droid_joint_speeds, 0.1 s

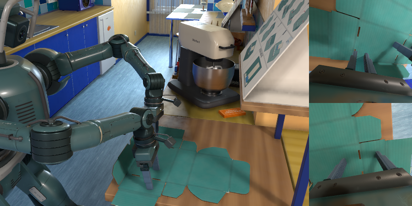R joints 97 16 -105 84 -91 74 -111, 524 -36 16, 18 0 -98, -2 -100 0, 89. L joints 106 41 -112 98 106 -66 47, 490 152 45, 6 -21 -98, -9 -98 20, 21. Torso joints 330. Base. Camera 685 -839 658, -17 89 -42, 98 20 1

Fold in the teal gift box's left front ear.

[0.00, 0.00, 0.00, 0.01, 0.00, 0.00, 0.01, 0.19, -0.15, -0.31, 0.05, -0.93, 0.14, -0.39, -0.57, 0.60, 0.000, 0.000, 0.000, 0.00]
